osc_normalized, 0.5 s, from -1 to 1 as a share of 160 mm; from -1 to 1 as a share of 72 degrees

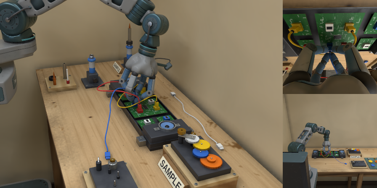R 552 -165 839, -30 -3 -95, -66 -72 23, 10, tips 0 -19 156, 20 0 156, 0 10 152, -10 0 152. Base. Camera 236 -1133 1359, 30 84 -45, 94 -33 3

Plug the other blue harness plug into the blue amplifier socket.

[0.003, 0.005, -0.033, 0.000, 0.000, 0.000, 1.00, 0.000, 0.023, -0.016, -0.040, 0.000, -0.027, 0.000, -0.039, -0.028, 0.039, 0.000, -0.028, 0.000, 0.000, 0.000]
